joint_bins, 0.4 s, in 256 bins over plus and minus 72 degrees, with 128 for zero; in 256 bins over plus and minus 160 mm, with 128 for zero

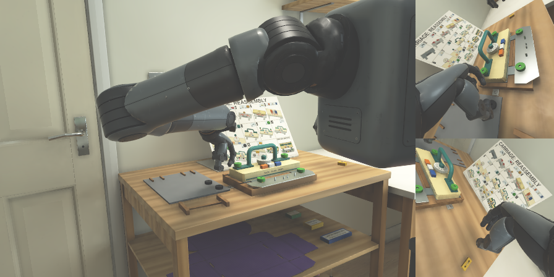R joints 70 67 -75 80 109 -45 -26, 687 -274 125, 0 0 -100, 70 71 0, 29, tips 17 24 124, 26 69 125, 6 70 124, -13 40 66. L joints 33 69 -48 117 59 -48 17, 561 186 75, 1 0 -100, -78 62 -1, 20, tips 17 -21 108, 26 -72 109, 6 -44 75, -13 -40 67. Torso joints 677. Base. Camera -394 467 356, 96 -23 -18, -24 -97 -4

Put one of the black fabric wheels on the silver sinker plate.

128 128 128 128 128 128 128 77 128 128 128 128 128 128 128 128 128 128 128 128 120 123 130 128 100 120 163 54 128 128 128 128 128 128 128 128 128 128 128 128 128 128 128 128
